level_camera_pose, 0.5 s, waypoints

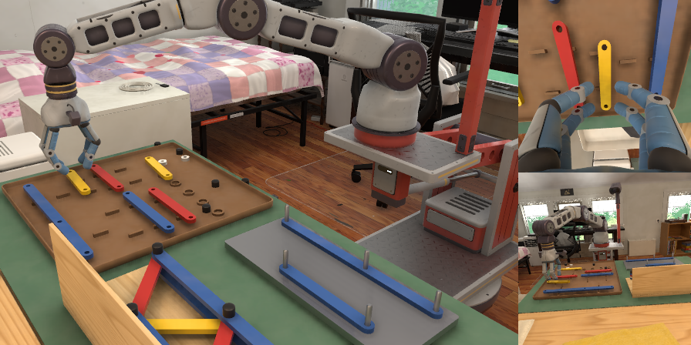R -399 453 1031, 1 100 0, -82 0 -57, 29, tips 18 -23 147, 18 23 147, -18 23 146, -18 -23 146. Base. Camera 508, 0 42 91, 100 -1 0
R400613508501600500418500443029t500500500i500500500m500500500r500500500 B500500500

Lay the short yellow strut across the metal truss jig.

R400621508500600500418500443029
